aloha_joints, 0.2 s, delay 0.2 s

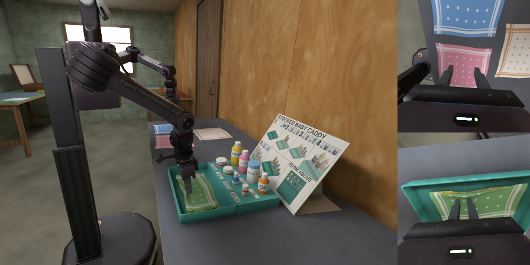R joints 76 99 -110 113 -51 -13 110, 306 -463 47, 11 -2 -99, 18 98 0, 16. L joints 113 45 -126 102 -67 11 40, 484 245 171, 1 0 -100, 97 -25 1, 50. Torso joints 763. Base. Camera 49 -1068 493, 42 85 -32, 90 -44 1
[1.965, 0.792, -2.207, 1.785, -1.168, 0.188, 0.698, 0.46, 1.322, 1.732, -1.921, 1.973, -0.890, -0.224, 1.913, 0.15, 0.763, 0.000, 0.000, 0.000]

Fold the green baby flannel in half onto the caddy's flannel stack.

[1.965, 0.792, -2.207, 1.786, -1.168, 0.188, 0.698, 0.46, 1.307, 1.724, -1.934, 1.969, -0.868, -0.230, 1.912, 0.15, 0.763, 0.000, 0.000, 0.000]
